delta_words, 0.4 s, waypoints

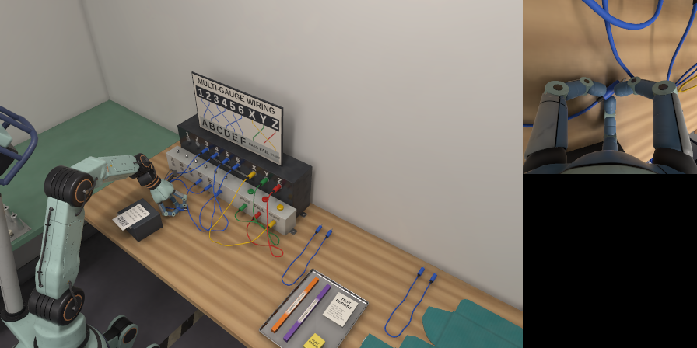R -350 1181 1183, 50 87 -4, 36 -24 -90, 13, tips 0 -15 132, 14 7 131, -11 7 132. Base. Camera 1186, -2 65 76, 100 3 0

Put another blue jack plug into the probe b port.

R left 2 up 17 near 1 tipaway 0 close 13t500507495i493497499m511493491 B500500500
